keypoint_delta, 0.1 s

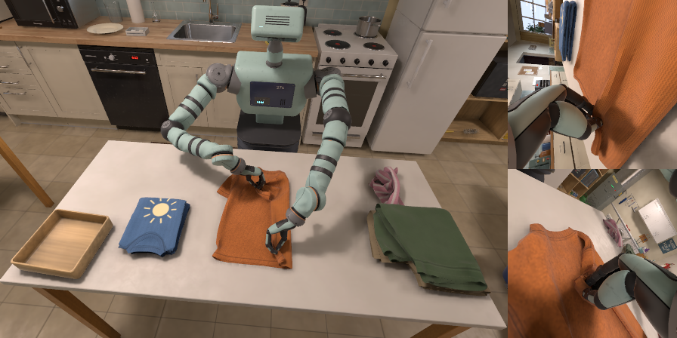R 28 763 692, 17 98 -12, 98 -16 12, 0, tips 13 38 102, 18 47 105, 4 46 104. L 90 767 419, 0 83 -55, 100 0 0, 0, tips 15 -39 101, 18 -49 105, 3 -41 102. Base. Camera 1610, 2 70 72, 100 -2 0

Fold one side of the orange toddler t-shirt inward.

R500500500t501508497i499491496m500497498 L501500501t502477486i499524488m500505497
